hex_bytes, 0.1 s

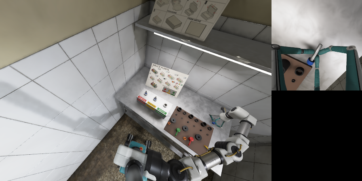R 814 1000 238, 0 100 0, 80 0 -60, 11, tips 0 -14 167, 8 6 167, -9 6 166. Base. Camera 997, -1 84 54, 100 1 0

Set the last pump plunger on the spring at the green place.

7F97FE777800800800FFF800800800800800800800800800800800800
